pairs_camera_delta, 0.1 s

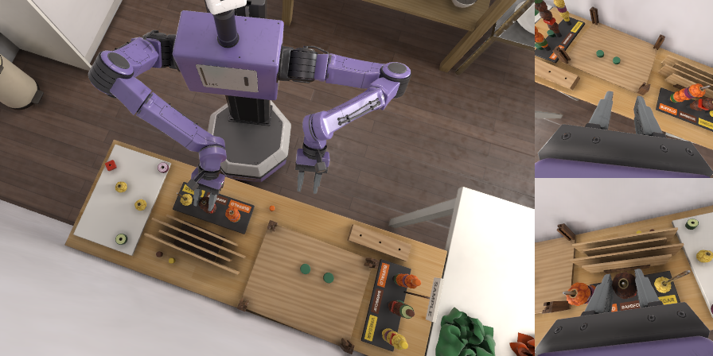R -208 84 1133, -22 79 58, -94 -32 8, 40. L 125 29 1075, -8 82 57, -99 -12 3, 39. Base. Camera 1303, 0 -23 -97

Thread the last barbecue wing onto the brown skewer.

R: position x=+0 y=+8 z=+33 rotation rx=+0.3 ry=+0.1 rz=-0.1 grip=-4 | L: position x=+0 y=+1 z=+0 | base forward=+0 left=+0 turn_left=+0.0
